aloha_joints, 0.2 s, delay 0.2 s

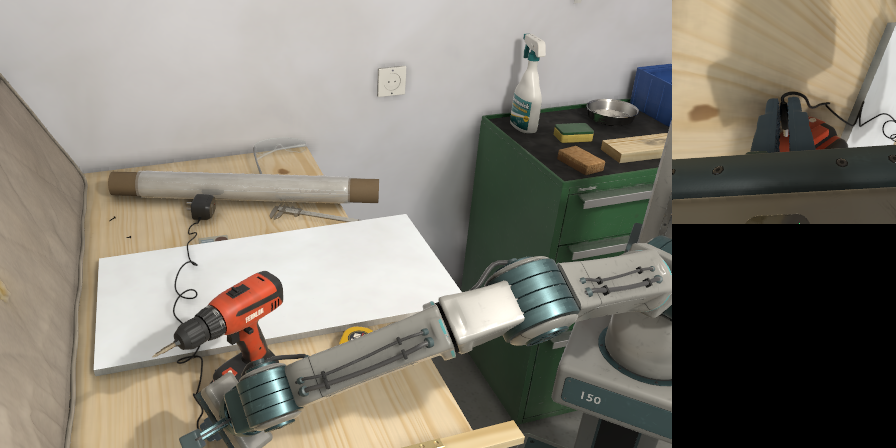R joints 23 68 -36 51 -6 51 164, 580 -552 35, -16 -63 -76, -18 -74 65, 8. Torso joints 479. Camera 1103 -44 830, -74 -42 -52, -49 87 0
[0.397, 1.180, -0.625, 0.887, -0.107, 0.887, 2.854, 0.07, 0.479]

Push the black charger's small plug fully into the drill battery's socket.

[0.525, 1.196, -0.558, 0.842, -0.064, 0.804, 2.737, 0.00, 0.479]
